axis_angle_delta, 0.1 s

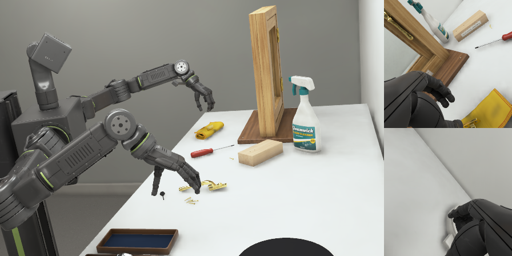R 419 -480 1033, 0 0 -100, 100 -9 0, 81, tips 13 -10 103, 18 89 104, 3 90 105, -11 90 102, -24 88 86. L 583 442 974, 1 0 -100, -80 60 0, 27, tips 13 -20 104, 20 -59 105, 6 -59 105, -8 -33 56, -18 -33 50. Camera 435 -1454 1464, 4 96 -29, 99 -8 -13

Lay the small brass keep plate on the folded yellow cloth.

right position: 0.0 0.0 0.0
left position: -3.2 0.0 3.1; rotation: -0.64 0.71 -0.29 0.2; gripper: 3.6; thumb: 0.0 0.5 0.0; index: 0.0 -0.5 0.0; middle: -0.1 -0.5 0.0; ring: 0.0 0.0 0.0; little: 0.0 0.0 -0.1
